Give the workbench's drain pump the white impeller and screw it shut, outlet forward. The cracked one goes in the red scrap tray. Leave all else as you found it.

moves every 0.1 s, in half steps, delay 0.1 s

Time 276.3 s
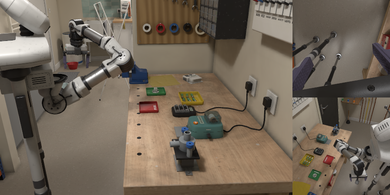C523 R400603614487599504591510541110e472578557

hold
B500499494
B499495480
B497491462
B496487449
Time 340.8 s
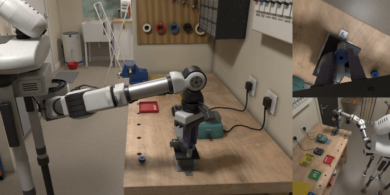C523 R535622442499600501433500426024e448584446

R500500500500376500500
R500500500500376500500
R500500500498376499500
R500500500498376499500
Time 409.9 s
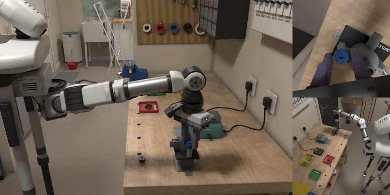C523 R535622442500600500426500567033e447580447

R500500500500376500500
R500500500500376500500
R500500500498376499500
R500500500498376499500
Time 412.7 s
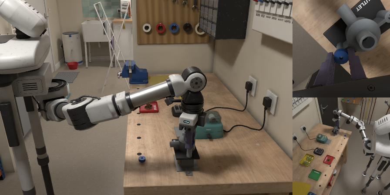C523 R535623442500600501545499589025e450592444

R500500500499618502500
R500500500500624500500
R500500500500624500500
R500500500502624501500
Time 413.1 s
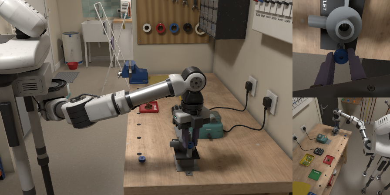C523 R535623442500600500597500526024e449591444

R500500500502624501500
R500500500502624501500
R500500500502622501500
R500500500502624501500
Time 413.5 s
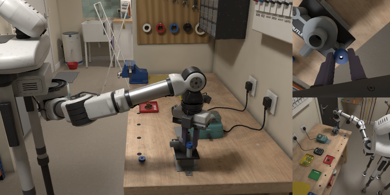C523 R535623442500600500581500441024e449589445

R500500500502624501500
R500500500502624501500
R500500500502624501500
R500500500502624501500
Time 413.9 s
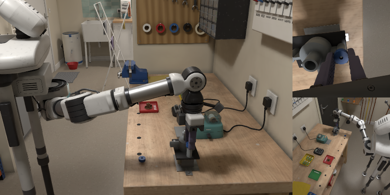C523 R535623442500600500504500400024e448587445

R500500500502624501500
R500500500501624498500
R500500500501624498500
R500500500501624498500e500494500
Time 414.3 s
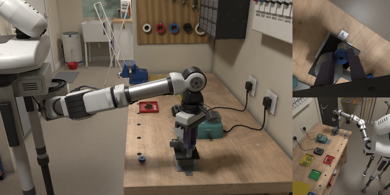C523 R535623442499600500424499435024e448585446

R500500500502624501500
R500500500502626501500
R501500498500626500490
R500500500500626500490
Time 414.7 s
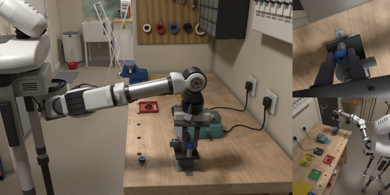C523 R535623442499600501402499517024e447583447

R500500500500626500500
R502500501500620500490
R500500500500578500490
R500500500500532500490
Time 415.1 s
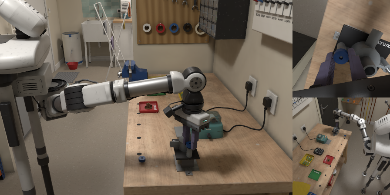C523 R535623442499600500447499585025e447580448

hold
hold
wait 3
R500500500500524500500
R500500500500546500513
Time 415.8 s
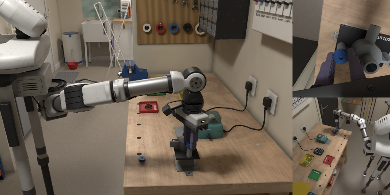C523 R535623442499600500453499588023e447579448

R500500500500540500500
hold
hold
hold
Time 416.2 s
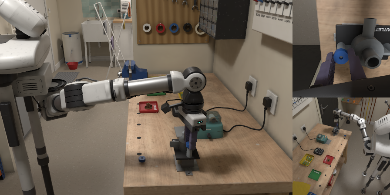C523 R535623442499600500472500596024e446578448

hold
hold
hold
R500478500500476500500
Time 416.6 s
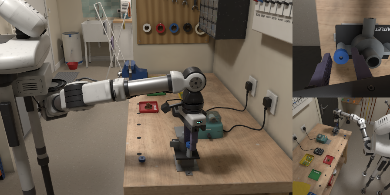C523 R535623442499600500473500596036e446578448

R500452500500446500500
R495428501500418500500
R485420505500400500506
R472430511500390500500
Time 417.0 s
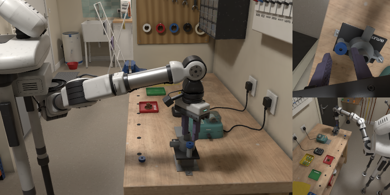C523 R534612442499600500435499576036e448576450

R457452516500386500500e472496481
R441488521500386500500e451518454
R430520523500388500500e439538438
R426542526500388500500e435544437
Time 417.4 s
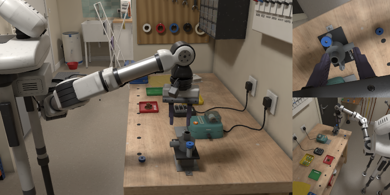C523 R524604446500600500400500504042e442576447

R426554526500388500500e436550443
R429560525499388502500e437544453
R432564524501388503500e436530464
R433568525501388503500e437528469
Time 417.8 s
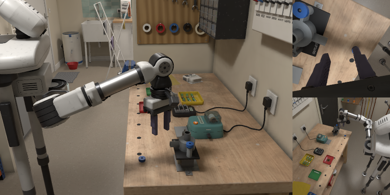C523 R509615451500600500429499430042e428585435

R437572523502388501500e439530473
R446576519502386501500e445526479
R456574515502390501500e460534481
R472562511502408501500e473526486
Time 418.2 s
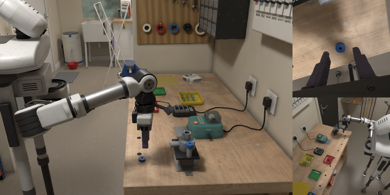C523 R497631456499600500503500400042e415590430

R487546506502432501500e484508495
R496526502500462500500e493498500
R499508502500486500500
R500500500
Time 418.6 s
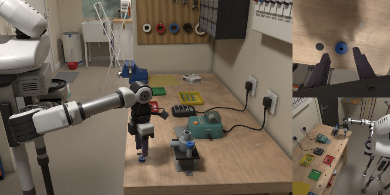C523 R494639458499600500544501410042e410594428

hold
hold
hold
R500514500500492500500
R500530500500482500500
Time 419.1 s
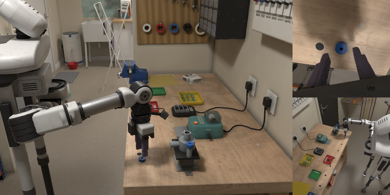C523 R494639457499600501544501410042e410594428

R500534500500474500500
R500528500500472500500
R500524500500478500500
R501518498
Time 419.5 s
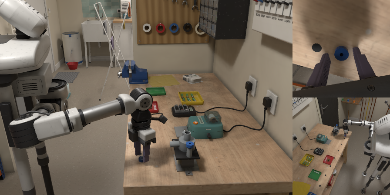C523 R494645458499600501560501420042e411598427

R500510500500496500500
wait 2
R500500500500500500460
R500500500500500500460
R500500500500500500460
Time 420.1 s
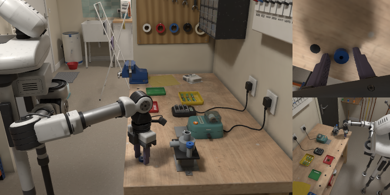C523 R494647458499600501562501422042e411599427

hold
R500500500500500500465
hold
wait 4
R500478500500488500500
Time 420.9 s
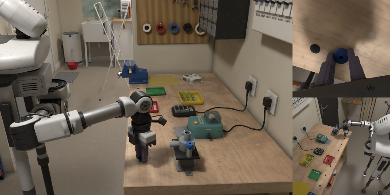C523 R494647458499600501562501422023e411599427

R502452501500470500500
R508424502500438500500e512460512
R517408503500410500500e520448517
R533402508500394500500e541458520
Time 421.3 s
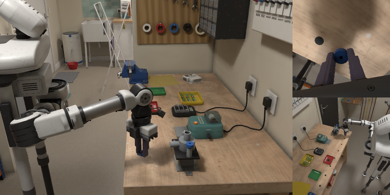C523 R495638458499600501579501438023e412595428

R548408513500390500500e560468524
R567422517500390500500e573460534
R581434521500392500500e583468541
R593450523499392497500e597488544
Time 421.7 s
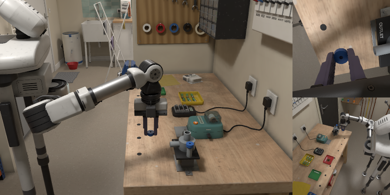C523 R505619460499600501599501511023e423587433

R599466525499390497500e601502549
R596478523498390499500e596506553
R585486521498394499500e585506553
R563500515499406497500e559510538
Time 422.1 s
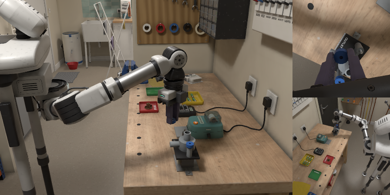C523 R525611464499600501562500579023e444585443

R540512508499422497500e536510522
R520512502498454499500
hold
R500502500500498500500
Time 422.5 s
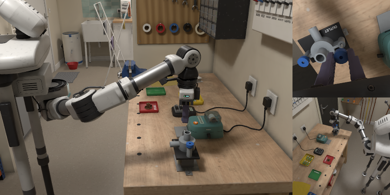C523 R534612467499600500512500599023e453587449

hold
R500502500
R500514500
R500528500e493506491
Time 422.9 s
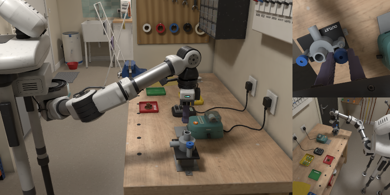C523 R534612467499600500511500599023e453587449

R498532499500498500500e487500490
R500528500e488496493
R500520500
R500516500
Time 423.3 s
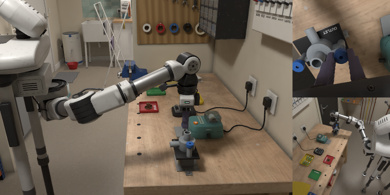C523 R534618467499600500510500600023e451588447

R500512500
R500512500
R500512500
R500512500500510500500
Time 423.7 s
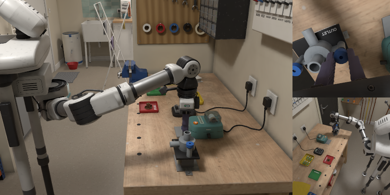C523 R534621467499600500510500600023e451589446

R500506500500550500500
R499504497500594500500
R499504497502618501500
R499504497502626501500
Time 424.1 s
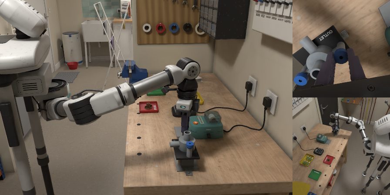C523 R534622467499600500542500591023e450588446

R498504499500626500500
R498504499500626500500
R499504497502624501500
R499504497500624500500
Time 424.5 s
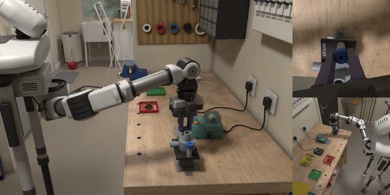C523 R534622467499600500597500523023e449585447

R499504497500626500500
R498504499502626501500
R498504499500626500500
R498504499502624501500
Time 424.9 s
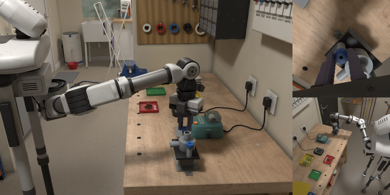C523 R534622467500600500579500439023e448581448

R498504499502624501500e499492502
R498504499502626501500e501502498
R498504499502626501500e500508496
R498504499502626501500
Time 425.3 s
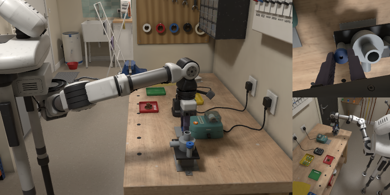C523 R534622467500600500501500400023e447578449

R498504499502626501500e504506498
R498504499502626501500
R500504500502624501500e500500500
R498502499502624501500e502508497
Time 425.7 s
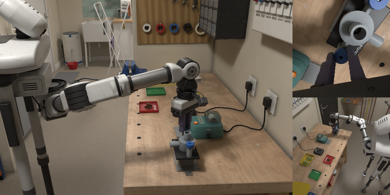C523 R534622467500600500422500437023e447579449

R498502499502626501500
R498502499502626501500e497502498
R498502499502626501500e499504497
R500502500502616501500
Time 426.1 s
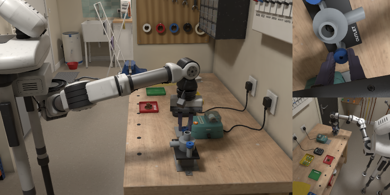C523 R534622467500600500402500521023e447579449

R500502500500574500500
R498502499500530500500
hold
hold
